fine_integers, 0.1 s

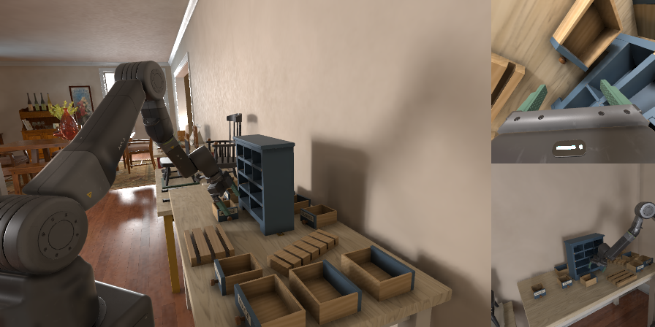R 87 683 871, 33 35 -88, -2 93 36, 106. Base. Camera 533 -231 1252, -38 90 -21, 93 38 -4
8674,68314,87110,643,27615,5204,10614,0,0,0

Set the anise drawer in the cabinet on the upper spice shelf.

7960,68135,87500,3951,29741,5428,10613,-6,7,-1
